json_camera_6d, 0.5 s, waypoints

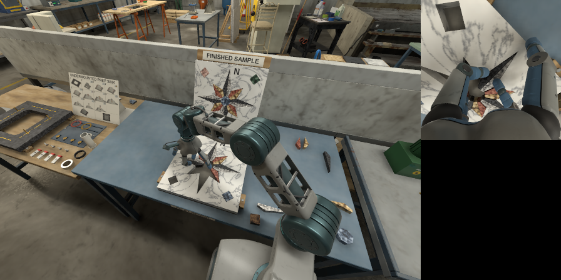R -92 96 787, 0 67 74, 40 -68 62, 18, tips 0 -18 157, 98 0 156, 0 19 157, -97 0 156. Base. Camera 694, 0 -68 -73
{"arm": {"position": [-0.092, 0.096, 0.787], "rotation": [-0.915, -0.296, 0.273, 0.403, -0.677, 0.617], "gripper": 0.018, "thumb": [0.000, -0.018, 0.157], "index": [0.098, 0.000, 0.156], "middle": [0.000, 0.019, 0.157], "ring": [-0.097, 0.000, 0.156]}, "base": [0.000, 0.000, 0.000]}

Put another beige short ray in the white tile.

{"arm": {"position": [-0.045, 0.094, 0.762], "rotation": [-0.915, -0.295, 0.274, 0.403, -0.677, 0.617], "gripper": 0.036, "thumb": [0.000, -0.028, 0.157], "index": [0.123, 0.000, 0.139], "middle": [0.000, 0.028, 0.157], "ring": [-0.122, 0.000, 0.140]}, "base": [0.000, 0.000, 0.000]}
